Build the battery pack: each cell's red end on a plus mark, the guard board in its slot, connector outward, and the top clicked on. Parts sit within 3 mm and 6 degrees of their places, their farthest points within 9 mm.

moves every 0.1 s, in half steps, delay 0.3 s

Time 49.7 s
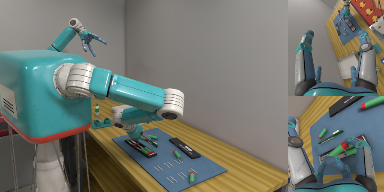C515 R499631531548568555455573449067t500402606i537500624m500483579r464500624e526563456 L427526621566557452430525433126t500573623i573500623m500427623r427500623e346546622

R464532555502516498500
R480538527502510498500
R493536507
R498530502500502500500
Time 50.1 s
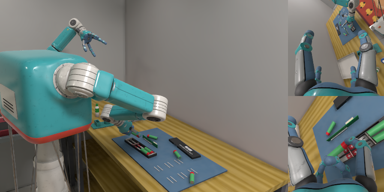C515 R488634548558567546447574458067t500402606i537500624m500483579r464500624e513575479 L427526621566557452430525433126t500573623i573500623m500427623r427500623e346546622

R500520500
R498512500
R500506498
hold
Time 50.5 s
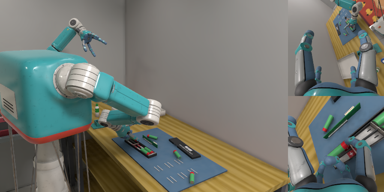C515 R487642550560567544446574460067t500402606i537500624m500483579r464500624e507581483 L427526621566557452430525433126t500573623i573500623m500427623r427500623e346546622

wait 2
Ri509500500r491500500
Ri512500500r488500500
Ri512500500r488500500
Ri505500500r495500500
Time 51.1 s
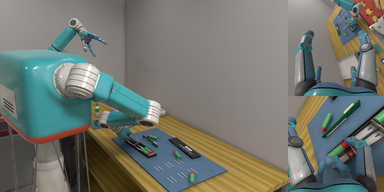C515 R487644550560567544446574460067t500402606i537500624m500483579r464500624e506582483 L427526621566557452430525433126t500573623i573500623m500427623r427500623e346546622

Ri498500499r502500499
Ri496500499r504500499
hold
Ri498500500r502500500
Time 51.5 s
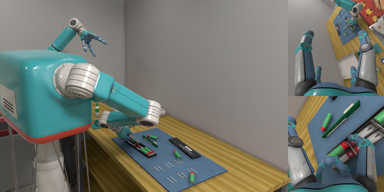C515 R487644550560567544446574460067t500402606i546500624m500483579r454500624e506582483 L427526621566557452430525433126t500573623i573500623m500427623r427500623e346546622

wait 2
R498482498
R501468494
R513472478496500497500
R524484461495500495500
R529496456495500495500
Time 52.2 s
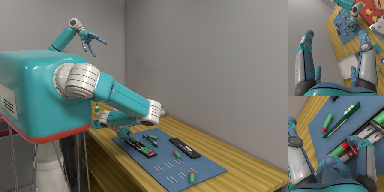C515 R487641550560567544446574460067t500402606i543500623m500483579r457500623e507580482 L427526621566557452430525433126t500573623i573500623m500427623r427500623e346546622

R524504463496500497500
R511514479
R503518492
R500518498
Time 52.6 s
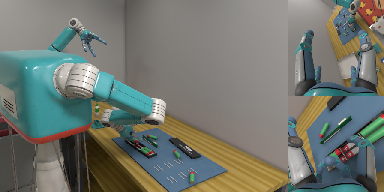C515 R492639543562567542448574458067t500402606i543500623m500483579r457500623e511578478 L427526621566557452430525433126t500573623i573500623m500427623r427500623e346546622

R498516498498500500500
R498510498
Rr499500500
Rr498500501
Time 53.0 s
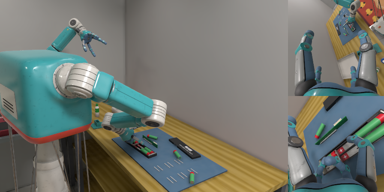C515 R493643541562567542448574458067t500402606i543500623m500483579r457500623e512579476 L427526621566557452430525433126t500573623i573500623m500427623r427500623e346546622

Rr497500501
R499504496r496500502
R499492496
R502476500496498499500e509478507
R514454516493490505500
R528446532490480513500r501500499
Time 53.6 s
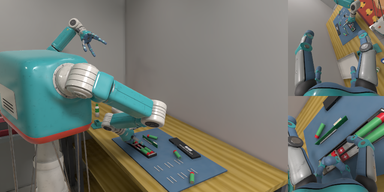C515 R493643541562566542448575459067t500402606i543500623m500483579r457500623e512579476 L427526621566557452430525433126t500573623i573500623m500427623r427500623e346546622

R543460549487474518500r502500499
R554480560487470520500r502500499
R559496567485468520500
R559502567485470520500
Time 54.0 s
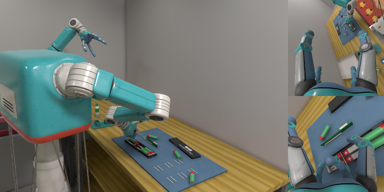C515 R496636545555571543448570451067t500402606i543500623m500483579r454500624e517571476 L427526621566557452430525433126t500573623i573500623m500427623r427500623e346546622

R545504553490478515500r501500500
R527504534495486507500
R512504516497494504500
hold
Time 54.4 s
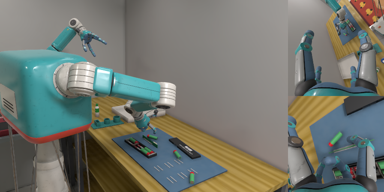C515 R508635558534583544451556433067t500402606i543500623m500483579r456500623e521560476 L427526621566557452430525433126t500573623i573500623m500427623r427500623e346546622

hold
hold
hold
hold
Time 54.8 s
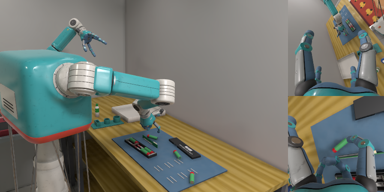C515 R512636563528585544453552428067t500402606i543500623m500483579r457500623e520558479 L427526621566557452430525433126t500573623i573500623m500427623r427500623e346546622

R499500496
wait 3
R500506500500498500500
R504516503
R505532507
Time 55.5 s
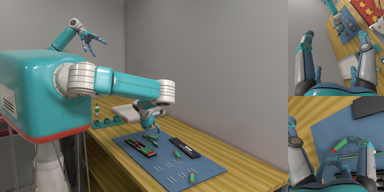C515 R512636563528585544453552429067t500402606i543500623m500483579r457500623e520558479 L427526621566557452430525433126t500573623i573500623m500427623r427500623e346546622

R505542509500498500500
R503536507
R501522504
R500510502
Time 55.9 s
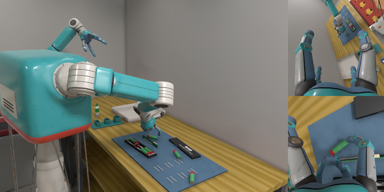C515 R513643564527585544454552428067t500402606i543500623m500483579r457500623e518562480 L427526621566557452430525433126t500573623i573500623m500427623r427500623e346546622

hold
hold
hold
hold
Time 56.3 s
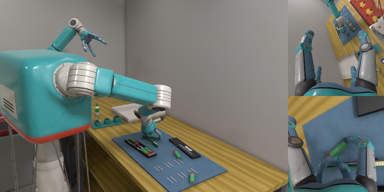C515 R513647565527585544455552428067t500402606i543500623m500483579r457500623e517564481 L427526621566557452430525433126t500573623i573500623m500427623r427500623e346546622

hold
R500496500
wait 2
R498496500
hold
Ri492500500r508500500
Ri490500500r510500500
hold
Ri494500500r506500500
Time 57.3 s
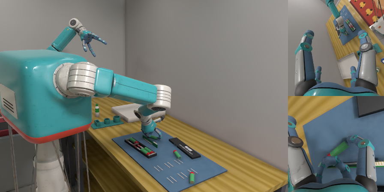C515 R514646565527585544455552428067t500402606i543500623m500483579r457500623e517564481 L427526621566557452430525433126t500573623i573500623m500427623r427500623e346546622

Ri491500499r509500498
Ri487500498r513500497
Ri486500497r514500497
hold
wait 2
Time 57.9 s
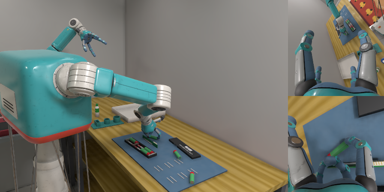C515 R514646565527585544455552428067t500402606i537500624m500483579r464500624e517564481 L427526621566557452430525433126t500573623i573500623m500427623r427500623e346546622

R498480498
R497460495500502498500
R487442478507508495500
R474440456511518492500
R459458431514526488500
R449480416516532486500
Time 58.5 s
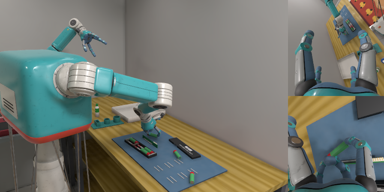C515 R512639563530584545454554430067t500402606i537500624m500483579r464500624e519561479 L427526621566557452430525433126t500573623i573500623m500427623r427500623e346546622

R444496409518532484500
R446506411516530484500
R457518431512524488500
R474524456507516491500
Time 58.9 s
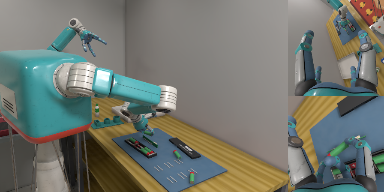C515 R505634549545576546447565445067t500402606i537500624m500483579r464500624e521563473 L427526621566557452430525433126t500573623i573500623m500427623r427500623e346546622

R487528478
R495528493
R498524498
R498514500
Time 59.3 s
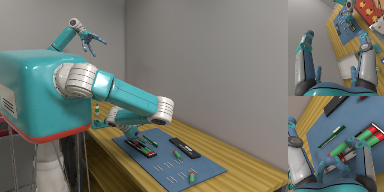C515 R497638537558568544445573459067t500402606i537500624m500483579r464500624e518574469 L427526621566557452430525433126t500573623i573500623m500427623r427500623e346546622

R500504500
R500500500
hold
hold
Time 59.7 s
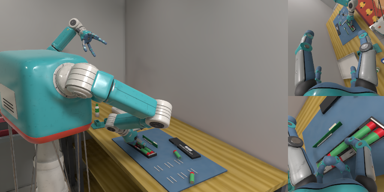C515 R497642536558568544446573459067t500402606i537500624m500483579r464500624e516577469 L427526621566557452430525433126t500573623i573500623m500427623r427500623e346546622

Ri506500500r494500500
Ri511500500r489500500
Ri512500500r488500500
Ri506500500r494500500
Ri499500499r501500499
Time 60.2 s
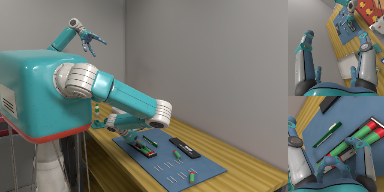C515 R497642536558568544445573459067t500402606i539500624m500483579r461500624e516577469 L427526621566557452430525433126t500573623i573500623m500427623r427500623e346546622

Ri496500499
Rr503500499
Rr502500500
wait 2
R500486498
R503476494
R513478478496500497500
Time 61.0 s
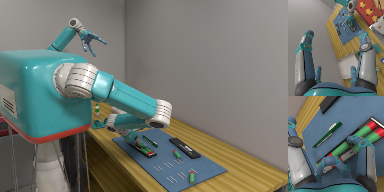C515 R497642536558568544445573459067t500402606i543500623m500483579r457500623e516577469 L427526621566557452430525433126t500573623i573500623m500427623r427500623e346546622

R524488461495500495500
R528498458495500495500
R523506465497500495500
R513512480496500497500
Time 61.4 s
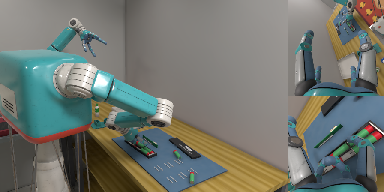C515 R498639535558569544446573458067t500402606i543500623m500483579r457500623e518575468 L427526621566557452430525433126t500573623i573500623m500427623r427500623e346546622

R503518492
R500518498
R498514498
R498510498r499500500
